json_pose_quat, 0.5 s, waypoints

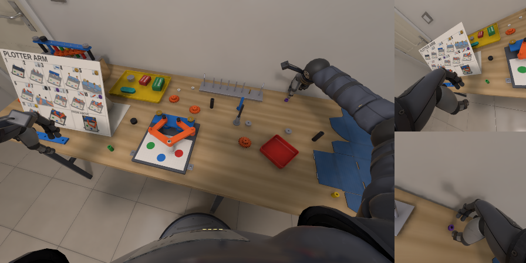R 644 -541 855, 0 0 -100, 80 -60 0, 32, tips 15 23 125, 24 70 125, 6 70 125, -10 40 66, -21 40 59. L 390 350 1019, 0 0 -100, -98 -18 0, 34, tips 15 -22 125, 24 -71 126, 6 -72 126, -10 -41 66, -21 -39 59. Base. Camera 120 -10 1393, 55 -8 -83, -14 -99 0
{"right": {"position": [0.644, -0.541, 0.855], "rotation": [0.000, -0.894, -0.449, 0.001], "gripper": 0.032, "thumb": [0.015, 0.023, 0.125], "index": [0.024, 0.070, 0.125], "middle": [0.006, 0.070, 0.125], "ring": [-0.010, 0.040, 0.066], "little": [-0.021, 0.040, 0.059]}, "left": {"position": [0.390, 0.350, 1.019], "rotation": [0.001, 0.767, -0.642, 0.000], "gripper": 0.034, "thumb": [0.015, -0.022, 0.125], "index": [0.024, -0.071, 0.126], "middle": [0.006, -0.072, 0.126], "ring": [-0.010, -0.041, 0.066], "little": [-0.021, -0.039, 0.059]}, "base": [0.000, 0.000, 0.000]}

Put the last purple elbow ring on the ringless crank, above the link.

{"right": {"position": [0.644, -0.541, 0.812], "rotation": [0.000, -0.893, -0.449, 0.002], "index": [0.024, 0.071, 0.125]}, "left": {"position": [0.391, 0.350, 1.019], "gripper": 0.035, "index": [0.023, -0.071, 0.126], "ring": [-0.010, -0.041, 0.065], "little": [-0.022, -0.039, 0.059]}}
